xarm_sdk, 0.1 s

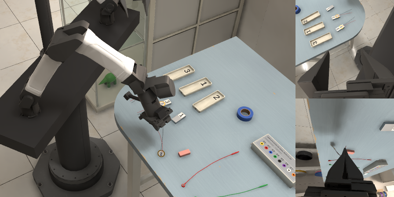R 498 -174 72, 45 -6 -89, 41 90 15, 0. L 243 215 230, 41 -56 -72, -82 -57 -2, 75. Camera 797 -1062 1225, -24 64 -73, 92 40 4
right.set_servo_cartesian([498.0, -174.1, 71.7, 170.2, 25.5, 151.0])
right.set_gripper_position(0)
left.set_servo_cartesian([243.4, 214.9, 230.0, -178.4, -43.6, -56.4])
left.set_gripper_position(850)

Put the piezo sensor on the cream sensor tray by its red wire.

right.set_servo_cartesian([497.2, -179.3, 75.5, 169.8, 26.7, 153.0])
left.set_servo_cartesian([243.5, 214.8, 230.0, -178.4, -43.6, -56.4])
